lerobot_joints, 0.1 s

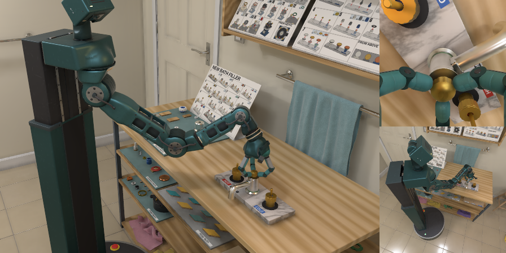R joints -27 47 77 -17 -88 -158, 603 233 95, -1 0 -100, -100 1 1, 28, tips 0 -22 135, 19 11 135, -19 11 135. Torso joints 558. Base. Camera 1005 -1016 899, -43 79 -42, 87 48 1
{"j1.pos": -27.3, "j2.pos": 47.3, "j3.pos": 77.2, "j4.pos": -17.4, "j5.pos": -88.3, "j6.pos": -157.6, "grip.pos": 19, "thumb_x.pos": 0.0, "thumb_y.pos": -22.3, "thumb_z.pos": 134.7, "index_x.pos": 19.4, "index_y.pos": 11.2, "index_z.pos": 134.9, "middle_x.pos": -18.6, "middle_y.pos": 10.8, "middle_z.pos": 134.8, "t1.pos": 558.2, "forward.pos": 0.0, "left.pos": 0.0, "turn_left.pos": 0.0}

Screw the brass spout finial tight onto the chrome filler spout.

{"j1.pos": -25.6, "j2.pos": 46.1, "j3.pos": 79.7, "j4.pos": -8.7, "j5.pos": -86.6, "j6.pos": -169.0, "grip.pos": 17, "thumb_x.pos": 0.0, "thumb_y.pos": -19.4, "thumb_z.pos": 136.7, "index_x.pos": 20.4, "index_y.pos": 12.2, "index_z.pos": 136.8, "middle_x.pos": -17.6, "middle_y.pos": 10.3, "middle_z.pos": 136.7, "t1.pos": 558.2, "forward.pos": 0.0, "left.pos": 0.0, "turn_left.pos": 0.0}
